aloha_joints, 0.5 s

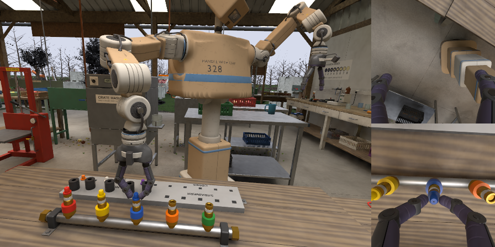R joints 70 56 -92 66 -68 -3 41, 385 -492 968, 0 0 -100, 51 86 0, 15, tips 0 -15 147, 0 17 147. L joints -16 144 19 126 -51 36 -114, 303 359 1261, 0 0 -100, 0 -100 0, 126, tips 0 75 146, 0 -74 147. Torso joints 701. Base. Camera 848 -580 1275, -87 44 -23, 44 90 4
[-0.274, 2.507, 0.334, 2.197, -0.887, 0.627, -1.984, 1.00, 0.000, 0.075, 0.146, 0.000, -0.074, 0.147, 1.220, 0.969, -1.603, 1.160, -1.195, -0.056, 0.715, 0.12, 0.000, -0.015, 0.147, 0.000, 0.017, 0.147, 0.701, 0.000, 0.000, 0.000]

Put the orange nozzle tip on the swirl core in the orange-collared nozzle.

[-0.274, 2.506, 0.334, 2.197, -0.887, 0.627, -1.984, 1.00, 0.000, 0.075, 0.146, 0.000, -0.074, 0.147, 1.239, 0.994, -1.593, 1.204, -1.224, -0.063, 0.733, 0.17, 0.000, -0.019, 0.147, 0.000, 0.019, 0.147, 0.701, 0.000, 0.000, 0.000]
